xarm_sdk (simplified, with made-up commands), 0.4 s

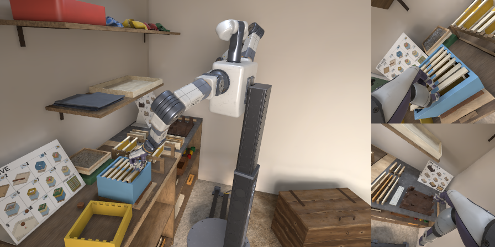R 412 -470 462, 0 0 -100, 100 0 0, 96, tips 15 -12 123, 21 106 124, 4 106 125, -13 107 122, -28 104 102. L 352 438 172, -1 10 -100, -97 -23 -2, 2, tips 16 -35 124, 16 -59 126, 7 -44 65, -10 -42 58, -22 -41 52. Base. Camera -354 1207 835, 46 -81 -36, -86 -51 5
right.set_servo_cartesian([411.7, -469.5, 462.0, 180.0, 0.0, 90.0])
right.set_gripper_position(850)
right.move_thumb(15.0, -12.0, 123.1)
right.move_index(21.1, 105.6, 124.2)
right.move_middle(4.0, 106.3, 125.3)
right.move_ring(-12.5, 106.7, 121.6)
right.move_little(-28.1, 104.4, 102.2)
left.set_servo_cartesian([351.7, 437.7, 172.3, -179.0, 5.4, -76.3])
left.set_gripper_position(18)
left.move_thumb(16.0, -34.5, 124.5)
left.move_index(16.0, -58.8, 126.0)
left.move_middle(6.5, -44.3, 64.8)
left.move_ring(-10.2, -42.3, 57.6)
left.move_little(-21.7, -41.2, 52.3)
base.move(0.0, 0.0, 0.0)

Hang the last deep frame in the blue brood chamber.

right.set_servo_cartesian([411.3, -469.5, 462.2, 180.0, 0.0, 90.0])
left.set_servo_cartesian([351.4, 436.7, 175.6, -179.0, 4.0, -76.3])
left.set_gripper_position(0)
left.move_thumb(17.2, -43.7, 121.7)
left.move_index(17.4, -49.0, 123.0)
left.move_middle(6.5, -44.2, 65.1)
left.move_ring(-10.5, -41.7, 57.5)
left.move_little(-21.3, -41.3, 52.3)
